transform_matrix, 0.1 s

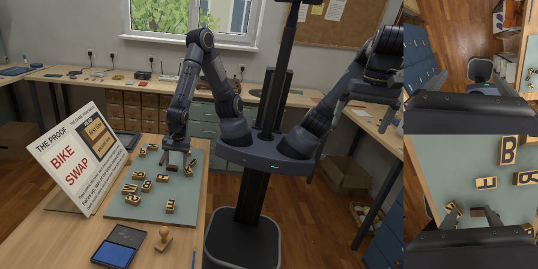R 349 -356 74, 0 0 -100, 17 -98 0, 64. L 443 220 414, 0 0 -100, 0 -100 0, 110. Base. Camera 1176 -52 667, -87 -21 -45, -28 96 8
right matrix: 0.985 0.174 -0.001 0.349 0.174 -0.985 0.004 -0.356 0.000 -0.004 -1.000 0.074; gripper: 0.064
left matrix: 1.000 0.000 -0.002 0.443 0.000 -1.000 0.000 0.220 -0.002 0.000 -1.000 0.414; gripper: 0.110
base: 0.000 0.000 0.000

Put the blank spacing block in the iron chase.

right matrix: 0.977 0.213 -0.001 0.337 0.213 -0.977 0.004 -0.368 0.000 -0.004 -1.000 0.070; gripper: 0.056
left matrix: 1.000 0.000 -0.001 0.443 0.000 -1.000 0.000 0.220 -0.001 0.000 -1.000 0.414
